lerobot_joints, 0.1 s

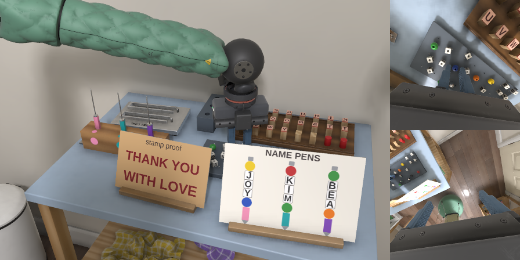R joints 121 50 -96 103 -67 102 -125, 717 -256 327, 0 0 -100, 0 -100 0, 110. L joints 110 34 -116 98 -76 74 -85, 812 126 39, 0 0 -100, 59 -80 0, 21. Torso joints 486. Camera 154 -184 553, 71 46 -54, 52 -85 -3
{"right_j1.pos": 120.7, "right_j2.pos": 49.8, "right_j3.pos": -96.4, "right_j4.pos": 103.1, "right_j5.pos": -67.1, "right_j6.pos": 101.9, "right_j7.pos": -125.3, "right_grip.pos": 100, "left_j1.pos": 110.1, "left_j2.pos": 34.1, "left_j3.pos": -115.7, "left_j4.pos": 97.8, "left_j5.pos": -75.6, "left_j6.pos": 73.8, "left_j7.pos": -85.4, "left_grip.pos": 19, "t1.pos": 485.9}

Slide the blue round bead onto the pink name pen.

{"right_j1.pos": 120.7, "right_j2.pos": 49.8, "right_j3.pos": -96.4, "right_j4.pos": 103.1, "right_j5.pos": -67.1, "right_j6.pos": 101.9, "right_j7.pos": -125.3, "right_grip.pos": 100, "left_j1.pos": 109.5, "left_j2.pos": 34.0, "left_j3.pos": -116.1, "left_j4.pos": 97.7, "left_j5.pos": -76.1, "left_j6.pos": 73.1, "left_j7.pos": -85.4, "left_grip.pos": 19, "t1.pos": 485.7}
